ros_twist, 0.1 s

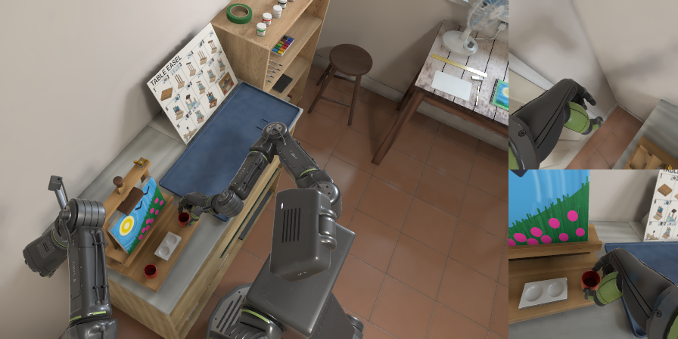R 426 -67 82, 21 43 -88, 90 -44 0, 21, tips 15 22 124, 15 71 125, 7 45 63, -10 43 56, -22 42 51. L 536 277 379, 19 -9 -98, -42 -91 0, 15, tips 15 -26 125, 15 -68 126, 6 -44 74, -10 -41 66, -21 -39 60. Base. Camera 49 358 1276, 19 -51 -84, -87 -49 10

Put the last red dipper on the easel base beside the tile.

right_twist: {linear: {x: 0.000, y: 0.000, z: 0.000}, angular: {x: 0.00, y: 0.00, z: 0.00}}
right_gripper: {position: 0.005}
right_thumb: {thumb_x: 0.000, thumb_y: 0.000, thumb_z: 0.000}
right_index: {index_x: 0.000, index_y: 0.000, index_z: 0.000}
right_middle: {middle_x: 0.000, middle_y: 0.000, middle_z: 0.000}
right_ring: {ring_x: 0.000, ring_y: 0.000, ring_z: 0.000}
right_little: {little_x: 0.000, little_y: 0.000, little_z: 0.000}
left_twist: {linear: {x: 0.000, y: 0.000, z: 0.000}, angular: {x: 0.00, y: 0.00, z: 0.00}}
left_gripper: {position: 0.015}
left_thumb: {thumb_x: 0.000, thumb_y: 0.000, thumb_z: 0.000}
left_index: {index_x: 0.000, index_y: 0.000, index_z: 0.000}
left_middle: {middle_x: 0.000, middle_y: 0.000, middle_z: 0.000}
left_ring: {ring_x: 0.000, ring_y: 0.000, ring_z: 0.000}
left_little: {little_x: 0.000, little_y: 0.000, little_z: 0.000}
cmd_vel: {linear: {x: 0.000, y: 0.000}, angular: {z: 0.00}}
